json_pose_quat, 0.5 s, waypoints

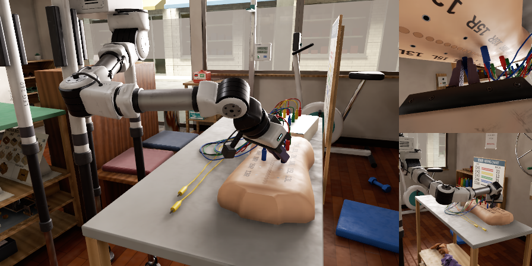R 776 -175 863, 39 57 -72, -82 57 1, 10. Base. Camera 847 -860 1130, -37 88 -30, 92 38 -3
{"arm": {"position": [0.776, -0.175, 0.863], "rotation": [0.330, -0.429, 0.822, 0.176], "gripper": 0.010}, "base": [0.000, 0.000, 0.000]}

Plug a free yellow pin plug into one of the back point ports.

{"arm": {"position": [0.776, -0.174, 0.863], "rotation": [0.328, -0.431, 0.822, 0.176], "gripper": 0.022}, "base": [-0.001, 0.000, 0.000]}
